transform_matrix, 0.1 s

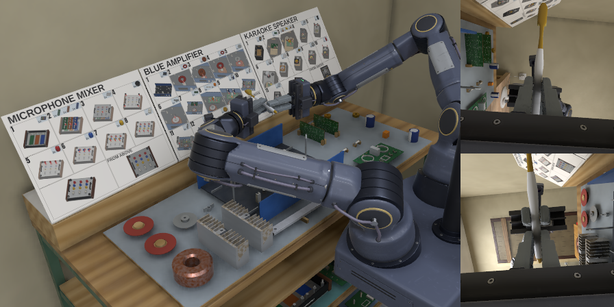R 546 -2 1087, 27 96 0, 0 1 -100, 10. L 578 6 1087, 16 -99 0, 0 0 100, 12. Base. Camera -377 949 1730, 65 -55 -51, -67 -74 -6
right matrix: 0.964 -0.001 0.267 0.546 -0.267 0.005 0.964 -0.002 -0.003 -1.000 0.005 1.087; gripper: 0.010
left matrix: 0.987 -0.004 0.163 0.578 0.163 -0.003 -0.987 0.006 0.004 1.000 -0.003 1.087; gripper: 0.012
base: 0.000 0.000 0.000

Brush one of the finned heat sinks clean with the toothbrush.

right matrix: 0.964 0.000 0.267 0.546 -0.267 0.006 0.964 -0.002 -0.002 -1.000 0.006 1.088; gripper: 0.034
left matrix: 0.987 -0.003 0.163 0.579 0.163 -0.004 -0.987 0.006 0.004 1.000 -0.004 1.087; gripper: 0.000
